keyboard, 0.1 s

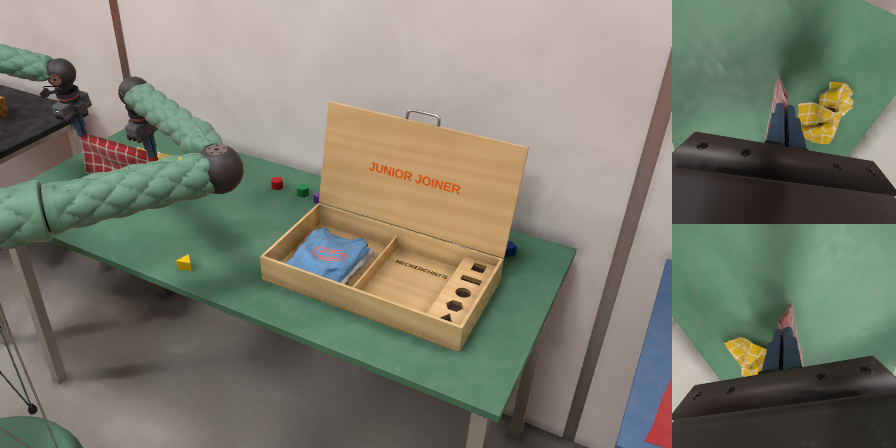R -559 988 1841, 6 99 11, -48 13 -87, 2. L -816 987 1981, 6 99 11, 48 -12 87, 2. Base. Camera 1172, 0 56 83, 100 0 0

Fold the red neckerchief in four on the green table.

R> d12 w3 i1 z2 L> d11 w3 i1 l1 z2
